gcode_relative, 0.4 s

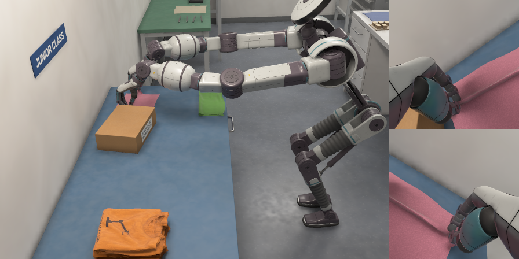R 1093 -130 853, 2 0 -100, 100 -7 2, 0, tips 22 53 151, 30 68 154, 6 67 153. L 1114 98 855, 3 1 -100, -100 8 -3, 0, tips 23 -51 151, 31 -68 154, 6 -64 152. Base. Camera 682 2127 1892, 4 -86 -51, -100 -2 -4

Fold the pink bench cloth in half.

T1 G91 G1 X-0.8 Y-0.9 Z8.8 A0.0 B-0.6 C0.0 S0.0
T1 M100 (thumb) 0.5 1.6 -0.6
T2 G91 G1 X-0.7 Y0.1 Z9.4 A-0.4 B-0.2 C0.0 S0.0
